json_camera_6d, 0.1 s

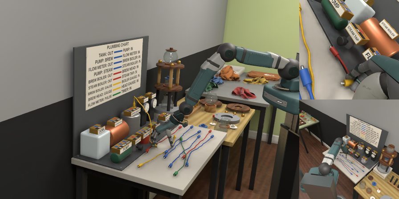R 63 241 1935, -8 96 28, -100 -7 -6, 77, tips 15 -11 123, 23 90 128, 4 72 122. Base. Camera 777, 6 -96 -27
{"arm": {"position": [0.063, 0.241, 1.935], "rotation": [0.037, 0.282, -0.959, -0.996, -0.067, -0.058], "gripper": 0.077, "thumb": [0.015, -0.011, 0.123], "index": [0.023, 0.090, 0.128], "middle": [0.004, 0.072, 0.122]}, "base": [0.000, 0.000, 0.000]}

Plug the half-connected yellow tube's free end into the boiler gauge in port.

{"arm": {"position": [0.053, 0.251, 1.935], "rotation": [0.035, 0.278, -0.960, -0.997, -0.052, -0.051], "gripper": 0.096, "thumb": [0.015, -0.012, 0.123], "index": [0.022, 0.118, 0.118], "middle": [0.006, 0.118, 0.122]}, "base": [0.000, 0.000, 0.000]}
